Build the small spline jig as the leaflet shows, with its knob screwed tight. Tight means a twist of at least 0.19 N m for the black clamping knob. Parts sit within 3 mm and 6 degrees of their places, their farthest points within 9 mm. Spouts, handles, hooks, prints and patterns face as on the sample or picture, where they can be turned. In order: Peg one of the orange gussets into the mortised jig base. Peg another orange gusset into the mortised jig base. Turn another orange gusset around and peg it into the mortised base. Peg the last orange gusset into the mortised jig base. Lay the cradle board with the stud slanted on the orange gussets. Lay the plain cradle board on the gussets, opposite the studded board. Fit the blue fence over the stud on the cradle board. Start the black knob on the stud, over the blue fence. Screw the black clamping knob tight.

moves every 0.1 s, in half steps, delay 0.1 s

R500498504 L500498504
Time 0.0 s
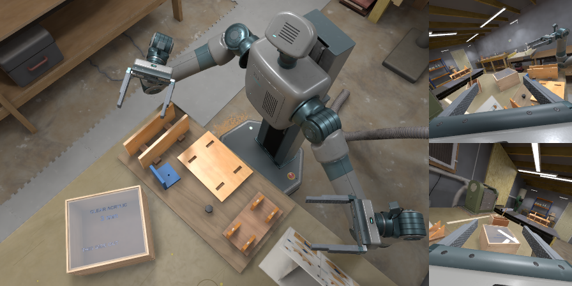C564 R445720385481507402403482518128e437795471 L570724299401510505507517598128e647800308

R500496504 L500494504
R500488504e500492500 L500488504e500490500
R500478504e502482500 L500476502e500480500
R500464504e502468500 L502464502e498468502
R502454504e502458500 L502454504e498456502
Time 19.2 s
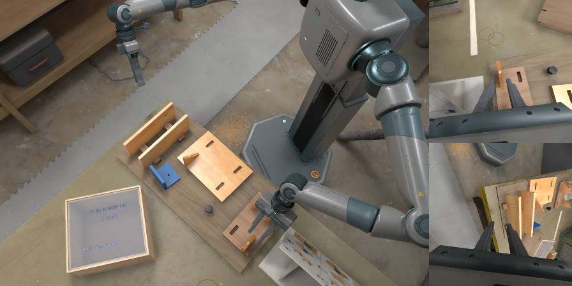C564 R432763444514587452542451424035e487725528 L542786300466587463426500568034e638701291

hold
hold
L496514494
L487530489
L480552479
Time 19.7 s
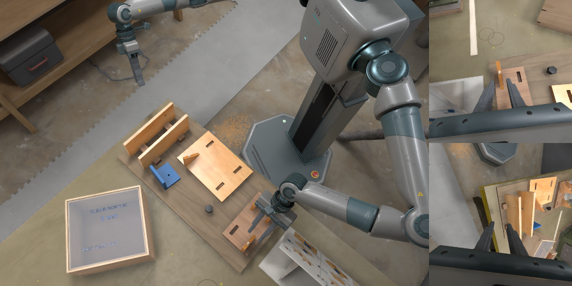C564 R432763444514587452542451424035e487725528 L541787300466587463426500568034e637701291

L476560476
L480556475
L483544481500498500490
L491524491
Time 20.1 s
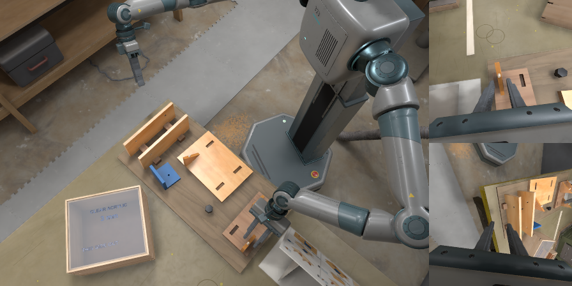C564 R432764444514587452542451424035e487725528 L538797296466587463426500568034e633705292

hold
hold
L500498502498500500475
hold
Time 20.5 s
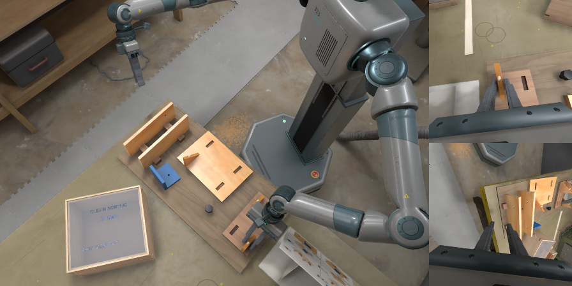C564 R432763444514587452542451424035e487725528 L536800295467587463426500567024e632706292

hold
hold
L500494502
L500474502
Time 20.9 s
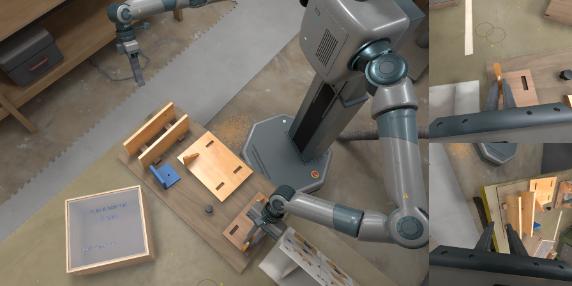C564 R432763444514587452542451424035e487725528 L536800295467587463426501567010e631707292

L500446504e504476496
L495412516e504466494
L487390535500502500500e492464495
L475382562e468472496
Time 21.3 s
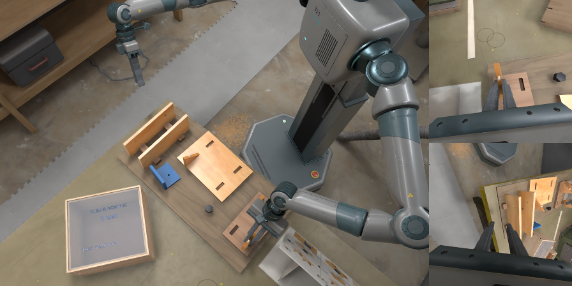C564 R432763444514587452542451424035e487725528 L536791296467587463426500567010e632703291

L462388585500502500500e440476499
L450408610500504500500e412492503
L441432625500504500500e384504511
L438468635500504500500e365520520
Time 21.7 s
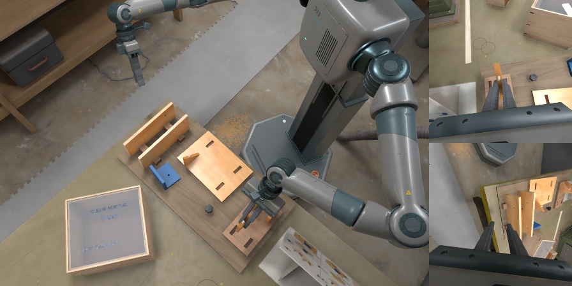C564 R432763444514587452542451424035e487725528 L530774308466586463427500568010e625699291

L436502637500504500500e356532531
L440538633500504500500e359546541
L443566625500504500500e369562550
L452590610500504500500e390574555
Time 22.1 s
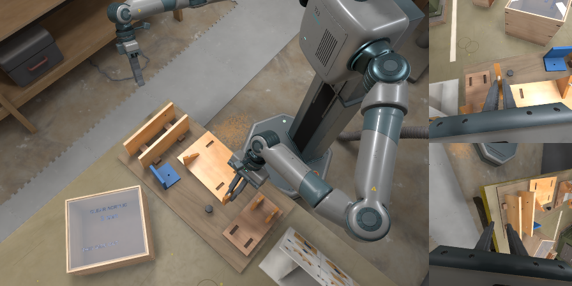C564 R431763444514587452542451424035e487725528 L518774333465587464429501570010e602703295

L461600591500504502500e412574555
L473590564
L485572539
L493542519
